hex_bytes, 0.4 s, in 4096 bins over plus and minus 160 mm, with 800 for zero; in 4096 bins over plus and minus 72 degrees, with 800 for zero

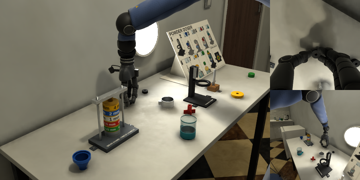R -44 578 1175, 0 100 -1, 33 1 94, 16, tips 0 -19 175, 15 18 177, -15 20 177. Base. Camera 604, -1 41 91, 100 2 0

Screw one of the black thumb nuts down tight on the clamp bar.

7FA7FF6AA800800800FE88008098058008008008007FF806800800800
